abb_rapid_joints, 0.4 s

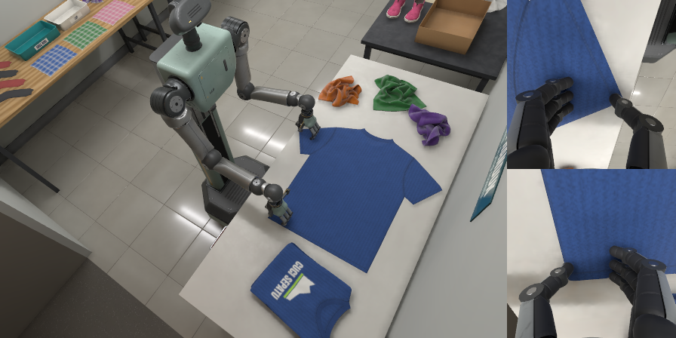R joints 15 0 4 85 -5 -100 1, 552 -256 819, 1 1 -100, 100 -2 1, 55, tips 0 -37 145, 23 35 147, 0 35 147, -23 35 147. L joints -4 -4 6 107 -13 -103 6, 435 241 819, 0 0 -100, -100 1 0, 55, tips 0 37 145, 23 -36 146, 0 -36 146, -23 -36 146. Torso joints 834. Base. Camera 971 -744 2266, -39 38 -84, 83 54 -14
T_ROB_R: MoveAbsJ [15.1,-0.1,4.5,85.0,-4.7,-99.6,1.5], vmax, fine, tool0;
T_ROB_R: g_MoveTo 54.8;
T_ROB_R: Set_thumb [0.0,-37.3,144.7];
T_ROB_R: Set_index [23.0,35.3,146.9];
T_ROB_R: Set_middle [0.0,35.3,146.9];
T_ROB_R: Set_ring [-23.0,35.1,146.7];
T_ROB_L: MoveAbsJ [-3.7,-3.6,6.2,107.4,-13.2,-103.5,5.8], vmax, fine, tool0;
T_ROB_L: g_MoveTo 55.0;
T_ROB_L: Set_thumb [0.0,37.0,144.9];
T_ROB_L: Set_index [23.0,-35.7,146.4];
T_ROB_L: Set_middle [0.0,-35.7,146.4];
T_ROB_L: Set_ring [-23.0,-35.7,146.4];
Set_torso [833.6];
Set_base [0.0,0.0,0.0];

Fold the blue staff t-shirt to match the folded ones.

T_ROB_R: MoveAbsJ [15.7,-0.1,4.4,83.8,-4.7,-99.7,1.5], vmax, fine, tool0;
T_ROB_R: g_MoveTo 51.8;
T_ROB_R: Set_thumb [0.0,-34.3,144.7];
T_ROB_R: Set_index [23.0,33.0,146.5];
T_ROB_R: Set_middle [0.0,32.3,146.7];
T_ROB_R: Set_ring [-23.0,32.2,146.4];
T_ROB_L: MoveAbsJ [-3.6,-3.5,6.2,106.8,-13.1,-103.1,5.9], vmax, fine, tool0;
T_ROB_L: g_MoveTo 52.1;
T_ROB_L: Set_thumb [0.0,34.1,144.9];
T_ROB_L: Set_index [23.0,-32.7,146.3];
T_ROB_L: Set_middle [0.0,-32.7,146.3];
T_ROB_L: Set_ring [-23.0,-32.7,146.3];
Set_base [-0.1,-0.2,0.0];
